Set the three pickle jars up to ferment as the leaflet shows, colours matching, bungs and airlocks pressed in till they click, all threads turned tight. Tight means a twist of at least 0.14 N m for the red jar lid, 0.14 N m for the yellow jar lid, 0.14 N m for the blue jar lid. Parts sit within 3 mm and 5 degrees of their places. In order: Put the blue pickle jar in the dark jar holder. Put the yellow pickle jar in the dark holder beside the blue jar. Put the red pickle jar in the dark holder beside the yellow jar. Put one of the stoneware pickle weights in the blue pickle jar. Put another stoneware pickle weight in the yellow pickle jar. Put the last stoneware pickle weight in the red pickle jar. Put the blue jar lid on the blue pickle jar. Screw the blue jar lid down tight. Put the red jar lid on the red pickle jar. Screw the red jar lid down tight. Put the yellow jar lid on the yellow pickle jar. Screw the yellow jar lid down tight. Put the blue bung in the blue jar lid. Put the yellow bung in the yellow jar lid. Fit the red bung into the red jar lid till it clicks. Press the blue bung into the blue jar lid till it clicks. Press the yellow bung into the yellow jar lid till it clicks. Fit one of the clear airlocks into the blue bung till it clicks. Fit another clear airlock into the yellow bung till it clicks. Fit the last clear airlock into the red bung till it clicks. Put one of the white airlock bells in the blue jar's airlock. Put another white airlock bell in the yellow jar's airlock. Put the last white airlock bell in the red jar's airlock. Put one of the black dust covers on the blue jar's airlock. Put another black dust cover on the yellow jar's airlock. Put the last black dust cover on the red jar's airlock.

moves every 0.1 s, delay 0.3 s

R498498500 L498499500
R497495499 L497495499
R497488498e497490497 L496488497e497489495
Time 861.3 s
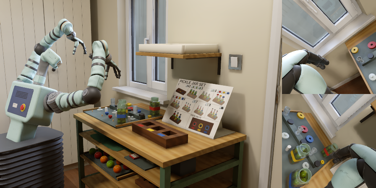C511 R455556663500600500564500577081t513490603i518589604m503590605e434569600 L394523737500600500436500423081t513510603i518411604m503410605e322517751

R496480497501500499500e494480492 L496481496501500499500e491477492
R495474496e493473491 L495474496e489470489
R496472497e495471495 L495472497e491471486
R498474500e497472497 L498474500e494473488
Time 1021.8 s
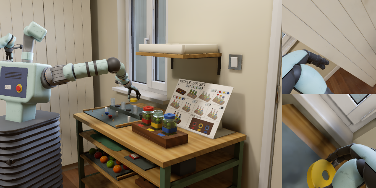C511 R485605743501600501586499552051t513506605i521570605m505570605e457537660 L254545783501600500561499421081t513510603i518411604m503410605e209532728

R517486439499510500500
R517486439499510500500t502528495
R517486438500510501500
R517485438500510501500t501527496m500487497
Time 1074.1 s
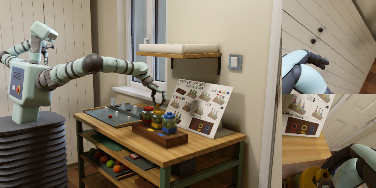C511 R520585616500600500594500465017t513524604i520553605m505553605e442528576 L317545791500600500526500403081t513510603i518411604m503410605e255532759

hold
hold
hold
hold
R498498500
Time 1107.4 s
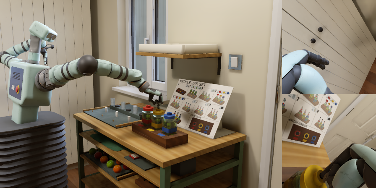C511 R520589616516599501597484480000t518537568i514541605m505537562e438529571 L316545792501600499526499403081t513510603i518411604m503410605e256532759

R500497499i500496499
R499492499500500502500
R500487499499500508500i500499500
R500485499499500514500i500502501
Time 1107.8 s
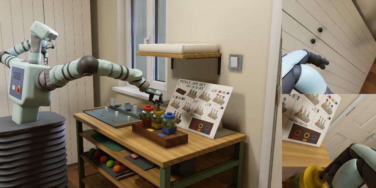C511 R520589616515599501597486480000t518537568i514540605m505537562e438529571 L317545792500600500526499403081t513510603i518411604m503410605e256532759

R500485500500500510500
R499486501500500504500
R499491499
R499496499
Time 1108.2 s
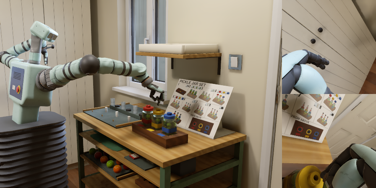C511 R520584615501600500598499480000t518537568i515539604m505537562e439529572 L317545792501600500526499403081t513510603i518411604m503410605e255532759

hold
hold
Ri500501500
Rt499500506i499508502m500500503
Rt498493525i499521504m499503519
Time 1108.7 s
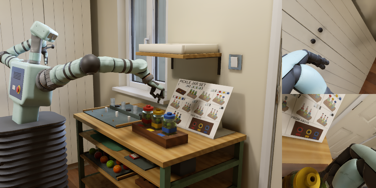C511 R520581615500600500598500480000t518537568i515540604m505537562e439528573 L317545792500600500526499403081t513510603i518411604m503410605e255532759

Rt496473536i502537503m499521536
Rt496457529i504538500m501541537
Rt497461513i505529497m501548523
Rt499475500i504517496m501528508
Rt499489498m500517501
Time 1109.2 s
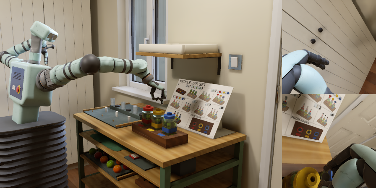C511 R520581615500600500598500480020t515524598i515566609m504546591e439528573 L317545792500600500526499403081t513510603i518411604m503410605e255532759

hold
hold
R497498506t500502501i500498500m500498499
R494498514t500508501i500492500m500491499
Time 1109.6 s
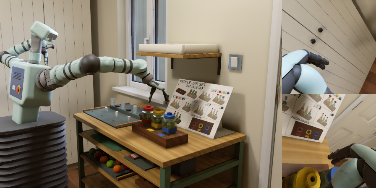C511 R520581615500600500598500480081t513490604i520587605m505586606e439528573 L317545792500600500526499403081t513510603i518411604m503410605e255532759

R491501524500499500500t500511501i500489500m500489500
R488505533500498500500t500511501m500488500
R484508542500496500500t500509500i500492499m500488500e512497517
R481510550500494500500t500506499i500496500m500493500e515496523
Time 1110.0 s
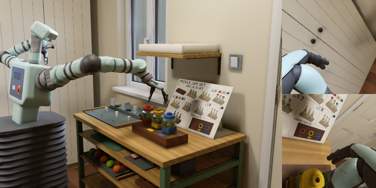C511 R519581620500600500598500480076t512493604i520580606m505583605e440528574 L317545791500600500526500403081t513510603i518411604m503410605e255532759

R480511553500493499500t500503498i500495500m500495500
R480512554500491500500t500504500i500499500m501500500
R480512555501490500500t500508500i500493500m500494499
R480512555501489500500t500501500i500498500m500498500
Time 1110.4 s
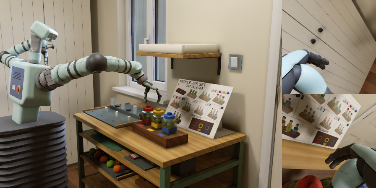C511 R512586640500600500599500487053t513505605i520572605m505571605e445527581 L317545792500600500526500403081t513510603i518411604m503410605e255531759

R480513554500489500500t500503500i500498500m500498500
R480513554500489500500t501517498i500492499m500492499
R480512554501490500500t500501500i501500500m500501500e511504541
R480512554501491500500i500502500
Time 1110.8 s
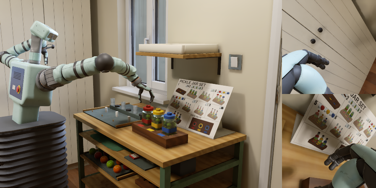C511 R503592665500600499600500503045t513510605i520567605m505567605e453528594 L317545792500600500526499403081t513510603i518411604m503410605e255532759

R480512553501492500500
R481512550501493500500i500502500
R484509544501495500500t500499500
R487507535
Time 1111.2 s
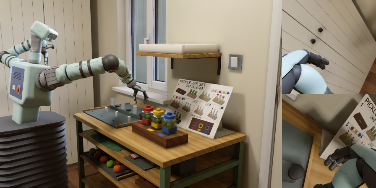C511 R495598690500600499599500517041t513513605i520566605m505567605e458530613 L317545792500600500526499403081t513510603i518411604m503410605e255532759

R491507523
R495506513
R498503505
hold
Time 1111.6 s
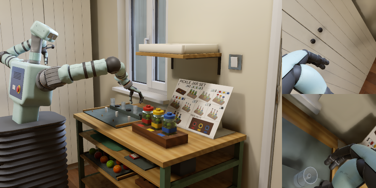C511 R488603708500600500597501523044t512511605i520568605m505568605e459534630 L317545792500600500526499403081t513510603i518411604m503410605e255532759

hold
R499498498500499500500
hold
R500498499
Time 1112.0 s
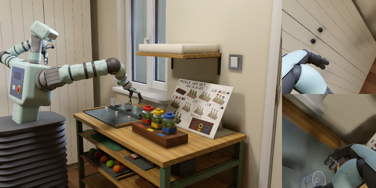C511 R488605711500600500597500523044t512511605i520568605m505568605e459536634 L317545792501600500526499403081t513510603i518411604m503410605e255532759

R500500499
R500506498
R500512497
R500518498
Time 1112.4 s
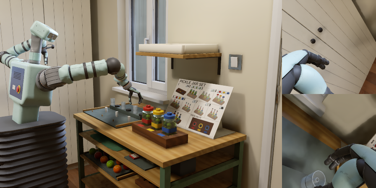C511 R488604711500600500597500524044t512511605i520568605m505568605e459536634 L317545792501600499526499403081t513510603i518411604m503410605e255532759

R499523498
R499519498
R500513498t500503500i500497500m500497500
R500506499t500509500i500492500m500492500
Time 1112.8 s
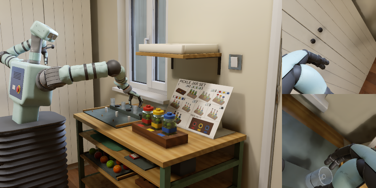C511 R488612710500600500597500523044t512511605i520568605m505568605e459539635 L317545792501600499526499403081t513510603i518411604m503410605e255532759

Rt500512500i500488500m500488500
Rt500509500i500491500m500491500
Rt501507498i500497499m500497499
Rt502516495i499494498m500495497
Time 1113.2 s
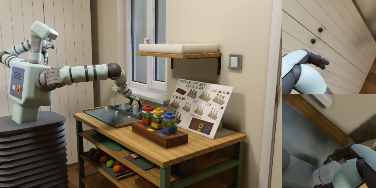C511 R488617710500600500597500523034t512516605i520562605m505563605e459543636 L317545792501600499526499403081t513510603i518411604m503410605e255532759

Rt503526491i498490497m500490496
Ri498488497m500489496
Rt502525491i498486496m499487495
hold
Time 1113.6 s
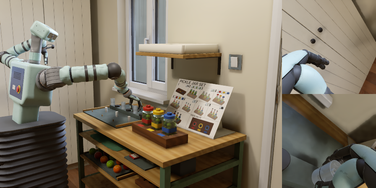C511 R488617710500600500597500524025t513521604i520559605m505559605e459543636 L317545792501600499526499403081t513510603i518411604m503410605e255532759

Rm500488496
hold
hold
hold
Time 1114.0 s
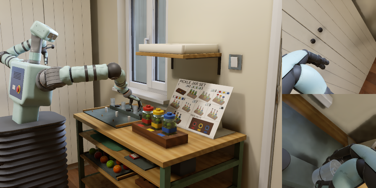C511 R488617710500600500597500524024t513522604i520559605m504558604e459543636 L317545792501600499526499403081t513510603i518411604m503410605e255532759

hold
R500498498
hold
R500499499
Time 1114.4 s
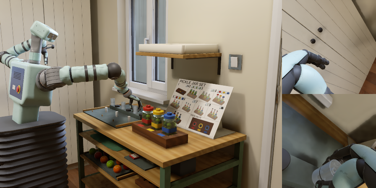C511 R488617710500600500597500524024t513522604i520559605m506559605e459543636 L317545792501600499526499403081t513510603i518411604m503410605e255532759

R500499499
hold
R500497499
R500491499
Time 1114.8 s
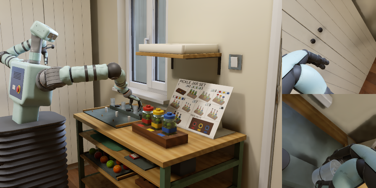C511 R488617710500600500597500524024t513522604i520559605m506559605e459543636 L317545792501600499526499403081t513510603i518411604m503410605e255532759

R500482499
R500471498
R501462495500501500500
R504453488500503500500
R508448479500505500500
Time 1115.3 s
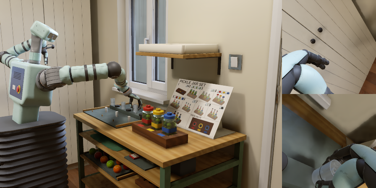C511 R488613710500600500597500524024t513522604i520559605m506559605e459541635 L317545792500600499526499403081t513510603i518411604m503410605e255532759

R512453467500507500500
R517462456500510500500
R521473448499512500500
R522482443499513501500
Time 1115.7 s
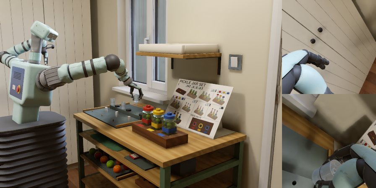C511 R490594705500600500598500520024t513522604i520559605m506559605e458529628 L317545792500600499526499403081t513510603i518411604m503410605e255532759

R522488442500515501500
R523491442499516500500t501524491
R523492441499517500500
R523492441499517500500
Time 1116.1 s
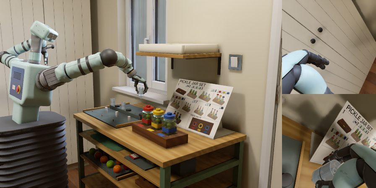C511 R498581684500600500600500503024t513522604i520559605m506559605e456523611 L317545792501600499526499403081t513510603i518411604m503410605e255532759

R523492441499517500500
R523492441500517500500
R522492442499516499500
R522492442499515499500
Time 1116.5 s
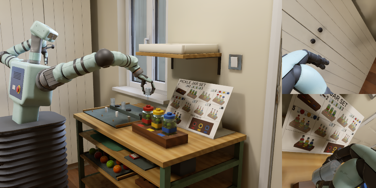C511 R508578658500600500598500478024t512522604i520559605m506559605e452523596 L317545792501600499526499403081t513510603i518411604m503410605e255532759

R523492442499513500500
R523492442499512500500
R522494443499510499500
R521497445500508499500
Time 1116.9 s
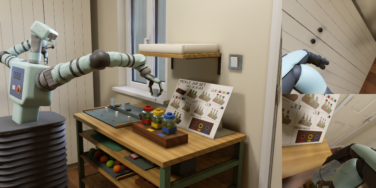C511 R519575632500600501589500455024t512522604i520559605m506559605e448524586 L317545792501600500526499403081t513510603i518411604m503410605e255532759

R517502453500506500500
R514507463
R509511476499501499500
R503512489
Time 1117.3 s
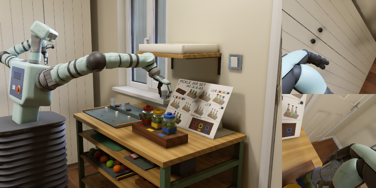C511 R529573607500600501581501442024t512522604i520559605m506559605e445526581 L317545792500600500526499403081t513510603i518411604m503410605e255532759

R500507496
hold
R499498500
hold
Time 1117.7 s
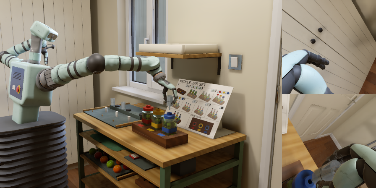C511 R533578596499600500580501439024t512522604i520559605m506559605e445528580 L317545792500600500526499403081t513510603i518411604m503410605e255532759

hold
hold
R498498500
R498498501
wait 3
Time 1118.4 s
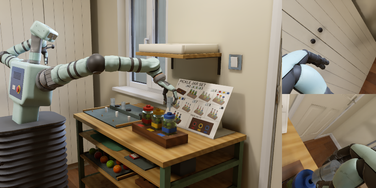C511 R533579596500600500580500439024t512522604i520559605m506559605e445528580 L317545792500600500526499403081t513510603i518411604m503410605e255532759

R498499500499500499500t503524492m499487495
R498500500498500498500
R498502500499500498500
R498503499
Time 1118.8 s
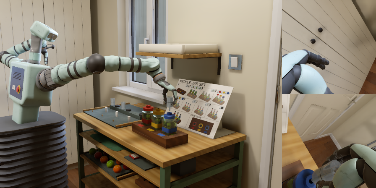C511 R533579596500600500580500439024t512522604i520559605m506559605e445528580 L317545792500600500526499403081t513510603i518411604m503410605e255532759

R499503499
R499503500
R499502500
hold
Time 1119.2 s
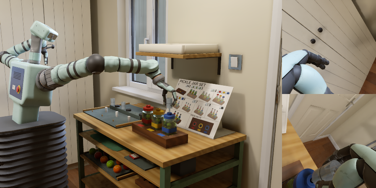C511 R533580596502600498579497439024t513521604i520558605m505558605e445528580 L317545792500600500526499403081t513510603i518411604m503410605e255532759

hold
hold
R499502500
R499506500
R499508499
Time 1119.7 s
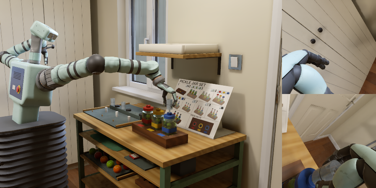C511 R533581596502600498580497439024t513521604i520558605m505558605e445529580 L317545792500600500526499403081t513510603i518411604m503410605e255532759

R499508499
R498508500
R498507500
R499509500
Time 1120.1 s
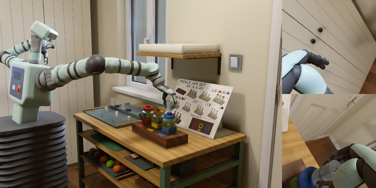C511 R533584596502600498579497439024t513521604i520558605m505558605e445529580 L317545792500600500526499403081t513510603i518411604m503410605e255532759

R500511500
R500511499
R500509499t503525491m500488497
R500505499
